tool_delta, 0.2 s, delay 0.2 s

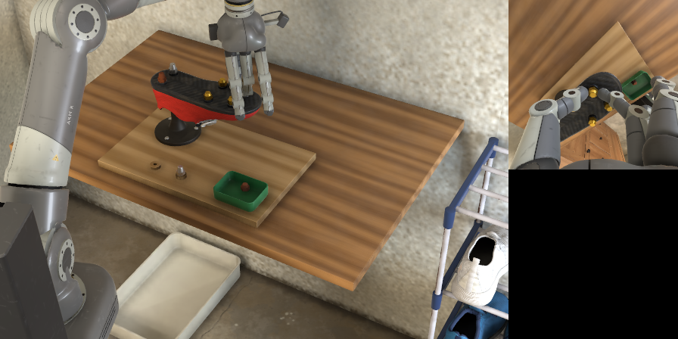R -59 1019 1517, 0 100 0, 23 0 -97, 16, tips 0 -22 175, 30 105 171, 0 18 177, -30 105 172. Camera 1211, -2 64 77, 100 3 0

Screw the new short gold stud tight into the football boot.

R501500500500500402508t500497500i500513491m500504500r500508495
